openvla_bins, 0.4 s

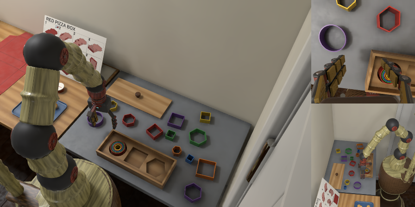R -242 94 1411, 1 64 77, 95 23 -20, 88. Base. Camera 1253, 0 -63 -78

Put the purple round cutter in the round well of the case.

91 93 166 127 133 134 178 128 128 128
